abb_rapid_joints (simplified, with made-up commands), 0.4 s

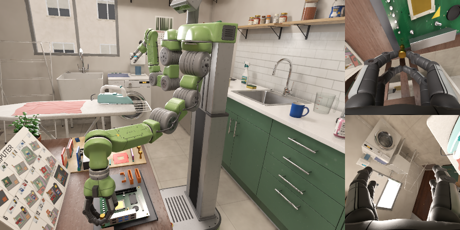R joints 72 -1 78 93 107 163 -13, 222 -630 1255, 24 -75 -62, 74 56 -39, 126, tips 18 -74 147, 18 74 147, -18 74 147, -18 -74 147. L joints 35 17 40 41 29 -110 -15, 515 535 823, 3 17 -98, -96 27 1, 13, tips 18 13 147, 18 -15 146, -18 -5 144, -18 7 144. Torso joints 701. Base. Camera 461 1096 1381, -28 -90 -34, -96 28 4
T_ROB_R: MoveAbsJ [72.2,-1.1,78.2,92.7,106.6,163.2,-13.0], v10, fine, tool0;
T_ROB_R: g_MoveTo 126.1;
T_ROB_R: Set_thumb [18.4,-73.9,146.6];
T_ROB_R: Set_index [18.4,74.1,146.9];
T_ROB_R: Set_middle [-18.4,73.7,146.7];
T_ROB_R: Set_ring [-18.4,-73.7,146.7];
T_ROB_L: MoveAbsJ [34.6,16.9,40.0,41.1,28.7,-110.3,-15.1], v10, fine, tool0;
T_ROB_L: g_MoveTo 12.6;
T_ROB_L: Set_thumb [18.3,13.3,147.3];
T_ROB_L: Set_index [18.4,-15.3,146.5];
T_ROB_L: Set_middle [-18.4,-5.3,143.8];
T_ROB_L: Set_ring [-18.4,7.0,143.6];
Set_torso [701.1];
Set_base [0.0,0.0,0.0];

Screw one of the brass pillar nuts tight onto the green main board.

T_ROB_R: MoveAbsJ [72.3,-1.0,78.0,92.7,106.7,163.2,-12.9], v10, fine, tool0;
T_ROB_R: Set_thumb [18.4,-73.8,146.7];
T_ROB_R: Set_index [18.4,74.0,147.0];
T_ROB_R: Set_middle [-18.4,73.6,146.7];
T_ROB_R: Set_ring [-18.4,-73.6,146.7];
T_ROB_L: MoveAbsJ [37.1,16.0,37.5,46.4,37.8,-109.7,-70.1], v60, fine, tool0;
T_ROB_L: g_MoveTo 0.0;
T_ROB_L: Set_thumb [18.6,2.0,143.1];
T_ROB_L: Set_index [18.4,-1.2,141.5];
T_ROB_L: Set_middle [-18.4,-0.3,141.3];
T_ROB_L: Set_ring [-18.4,1.9,141.2];
Set_base [0.1,-0.1,0.0];
